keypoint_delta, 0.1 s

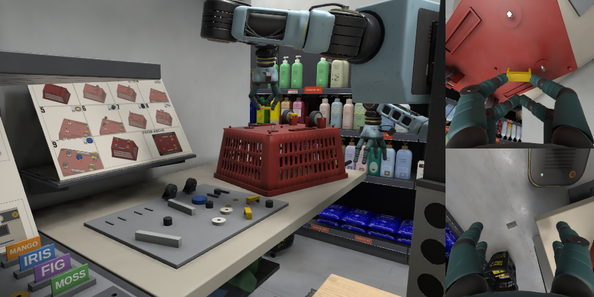R 582 257 1270, 0 100 0, -85 0 -52, 112, tips 19 -66 131, 19 66 131, -19 66 131, -19 -66 131. L 145 43 1150, 3 97 23, -100 2 2, 30, tips 18 21 129, 19 -25 131, -19 -5 125, -19 5 125. Base. Camera 303, 0 17 99, 100 0 0

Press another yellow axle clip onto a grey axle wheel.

R500500500500501500500500500 L545491568498498490464499514t500472487i500546473m500522485r500478485 B500500500
